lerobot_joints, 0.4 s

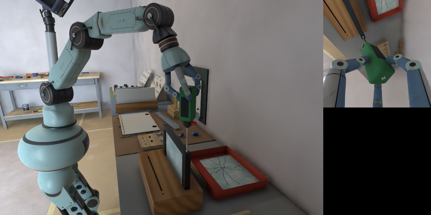R joints 48 38 49 3 66 1, 482 -527 1229, 26 -30 -92, 60 -69 40, 43, tips 0 -27 145, 24 16 146, -27 18 145. Torso joints 315. Base. Camera 251 -1063 1374, 25 92 -30, 96 -27 -2
{"j1.pos": 48.3, "j2.pos": 38.0, "j3.pos": 48.8, "j4.pos": 2.9, "j5.pos": 66.5, "j6.pos": 1.2, "grip.pos": 30, "thumb_x.pos": 0.0, "thumb_y.pos": -27.1, "thumb_z.pos": 145.2, "index_x.pos": 24.4, "index_y.pos": 16.3, "index_z.pos": 145.6, "middle_x.pos": -26.6, "middle_y.pos": 18.0, "middle_z.pos": 145.3, "t1.pos": 315.4, "forward.pos": 0.0, "left.pos": 0.0, "turn_left.pos": 0.0}

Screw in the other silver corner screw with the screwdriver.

{"j1.pos": 48.3, "j2.pos": 38.6, "j3.pos": 48.8, "j4.pos": 2.9, "j5.pos": 66.5, "j6.pos": 1.2, "grip.pos": 20, "thumb_x.pos": 1.0, "thumb_y.pos": -11.8, "thumb_z.pos": 138.6, "index_x.pos": -12.7, "index_y.pos": 4.0, "index_z.pos": 124.6, "middle_x.pos": 12.3, "middle_y.pos": 3.1, "middle_z.pos": 123.3, "t1.pos": 315.1, "forward.pos": 0.0, "left.pos": 0.1, "turn_left.pos": 0.0}
